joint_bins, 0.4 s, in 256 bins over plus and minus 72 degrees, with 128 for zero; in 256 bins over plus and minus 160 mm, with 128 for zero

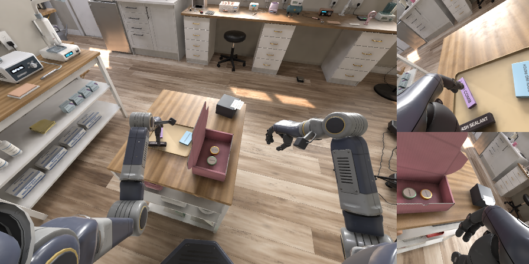R joints 61 42 -54 100 55 -87 -23, 492 -264 1004, 0 0 -100, 82 57 0, 24, tips 15 27 124, 24 66 126, 6 67 125, -10 40 66, -21 39 60. L joints 2 28 2 78 -4 -70 6, 599 232 893, -1 0 -100, -99 -16 1, 96, tips 15 12 123, 24 -104 125, 7 -107 126, -10 -41 66, -21 -39 60. Torso joints 653. Base. Head 4 50. Camera 111 5 1510, 64 5 -77, 7 -100 0

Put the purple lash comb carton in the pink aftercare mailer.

128 128 128 128 128 128 128 65 128 128 128 128 128 128 128 128 128 128 128 128 128 128 128 132 153 129 85 127 146 128 255 128 128 128 128 128 128 128 128 128 128 128 128 128 128 128 128 128 128 128 128 128
